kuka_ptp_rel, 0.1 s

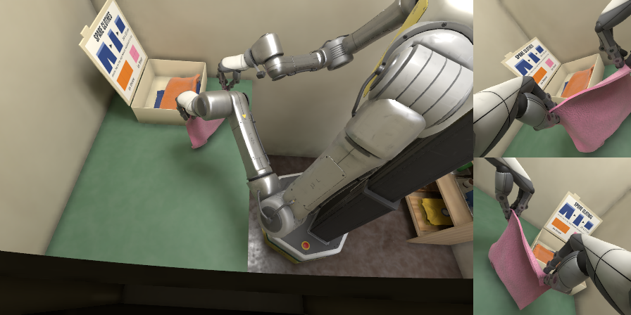R joints 27 13 -55 106 -3 -71 45, 577 62 998, 19 9 -98, 88 42 21, 1, tips 16 36 134, 25 51 135, 2 54 137, -11 50 131. L joints 6 28 -20 120 12 -67 24, 587 253 1004, 21 -4 -98, -96 18 -21, 0, tips 17 -43 135, 26 -54 136, 7 -54 136, -11 -52 131. Torso joints 913. Base. Camera 163 632 1654, 26 -43 -87, -83 -56 3

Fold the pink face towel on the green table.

R: PTP_REL {A1 -0.94, A2 -0.05, A3 -0.49, A4 0.10, A5 -1.42, A6 0.53, A7 0.43}
R: GRIP(0.0)
L: PTP_REL {A1 -1.06, A2 -0.40, A3 -0.20, A4 0.14, A5 -1.12, A6 0.83, A7 0.02}
